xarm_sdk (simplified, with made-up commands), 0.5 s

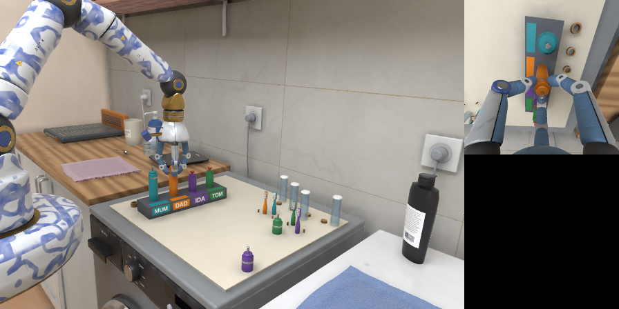R 521 77 120, -2 -1 -100, 47 88 -2, 17, tips 0 -16 145, 15 10 146, -14 8 145. Base. Camera -28 -754 441, 66 70 -26, 73 -68 3
arm.set_servo_cartesian([520.9, 76.9, 120.5, -178.6, -0.8, 152.0])
arm.set_gripper_position(104)
arm.move_thumb(0.0, -16.1, 145.2)
arm.move_index(15.2, 10.2, 145.9)
arm.move_middle(-13.7, 8.0, 144.6)
base.move(0.0, 0.0, 0.0)

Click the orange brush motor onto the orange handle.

arm.set_servo_cartesian([521.5, 76.7, 122.1, -178.6, -0.8, 151.9])
arm.set_gripper_position(17)
arm.move_thumb(0.0, 5.9, 133.2)
arm.move_index(-12.8, -7.8, 125.9)
arm.move_middle(12.3, -7.0, 126.6)
base.move(-0.1, 0.2, 0.0)
